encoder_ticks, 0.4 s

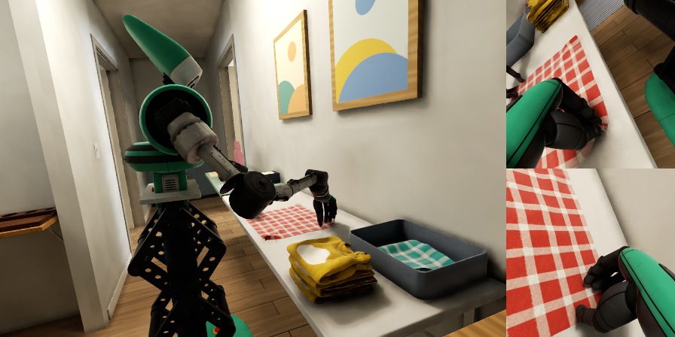R joints 35 33 -45 86 51 -56 -14, 521 -120 20, -2 -5 -100, 70 71 -5, 30, tips 15 24 124, 21 69 125, 4 69 125, -12 70 122, -28 72 109. L joints 29 64 -65 121 76 -44 -43, 287 120 22, 1 -1 -100, -7 100 -1, 0, tips 15 -41 125, 21 -53 126, 5 -49 127, -13 -47 122, -28 -49 109. Torso joints 327. Base. Camera 18 -945 408, 28 95 -16, 95 -29 -9
2445,2420,1532,3024,2630,1411,1888,30,15,24,124,21,69,125,4,69,125,-12,70,122,-28,72,109,2377,2781,1312,3429,2910,1549,1555,0,15,-41,125,21,-53,126,5,-49,127,-13,-47,122,-28,-49,109,327,0,0,2048

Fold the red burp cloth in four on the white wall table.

2460,2417,1540,2982,2663,1419,1845,30,15,24,124,21,69,125,4,69,125,-12,69,122,-28,71,109,2377,2781,1312,3429,2911,1549,1555,0,21,-80,102,19,-29,115,5,-36,119,-13,-47,122,-28,-49,109,327,0,0,2048
